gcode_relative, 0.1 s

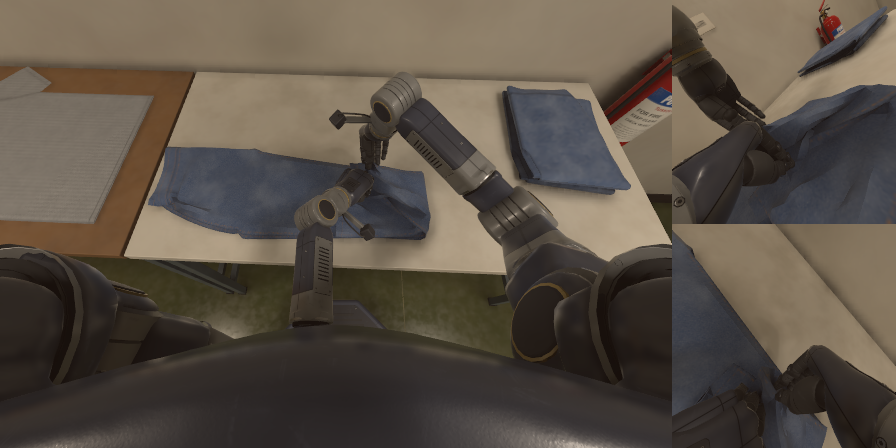R 513 -85 907, -31 -4 -95, 94 13 -31, 0, tips 13 41 125, 22 52 126, 1 51 125, -13 47 122, -28 49 109. L 452 -79 851, 30 -22 -93, -76 54 -37, 0, tips 14 -51 122, 22 -49 125, 5 -47 125, -12 -47 122, -28 -48 110. Base. Head 0 66. Camera 92 -1 1458, 40 0 -91, 0 -100 0

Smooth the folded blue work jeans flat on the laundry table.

T1 G91 G1 X0.0 Y0.0 Z0.0 A0.0 B0.0 C0.0 S0.5
T2 G91 G1 X0.0 Y0.0 Z0.0 A0.0 B0.0 C0.0 S0.1
